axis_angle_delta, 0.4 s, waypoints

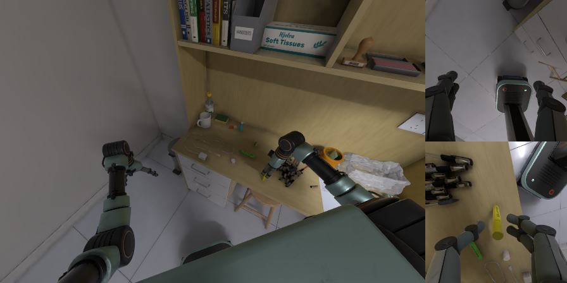R 391 -400 862, 4 6 -100, -50 87 3, 36, tips 0 -28 146, 12 26 147, -12 26 146. L 544 236 843, 0 0 -100, 0 -100 0, 126, tips 0 75 145, 12 -74 147, -12 -74 147. Camera 128 -23 1512, 62 -18 -76, -28 -96 0

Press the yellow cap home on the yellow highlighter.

right position: -0.1 0.2 -5.2; rotation: -0.84 0.54 0.01 3.8; gripper: 4.0; thumb: 0.0 -0.2 0.0; index: 0.0 0.2 0.0; middle: 0.0 0.2 0.0
left position: 0.0 0.0 0.0; rotation: -0.74 -0.68 0.00 0.1
